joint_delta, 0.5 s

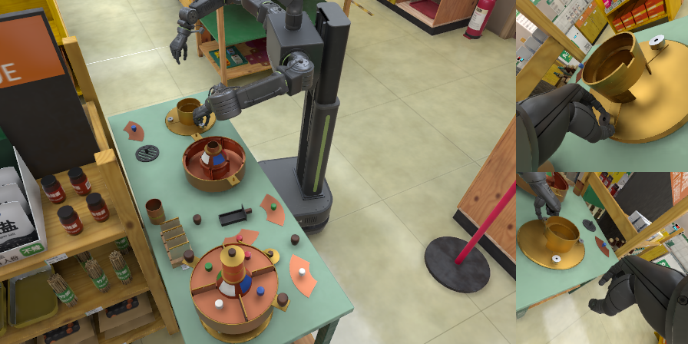R joints 106 72 -111 107 103 -47 -17, 505 -281 172, 0 0 -100, 69 72 0, 17, tips 13 19 104, 13 60 106, 6 36 62, -8 33 56, -18 33 50. L joints 89 25 -121 119 31 -69 105, 450 30 32, 3 2 -100, -98 18 -2, 13, tips 14 -21 104, 13 -58 105, 6 -37 60, -8 -33 55, -18 -32 49. Torso joints 665. Base. Camera 453 1388 1170, -13 -66 -74, -98 18 1

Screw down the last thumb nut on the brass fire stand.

R500500500499500500500500t500500500i500500500m500500500l500500500 L500500500500500500500487t497486497i503514497m500500500r500500500l500500500 B500500500
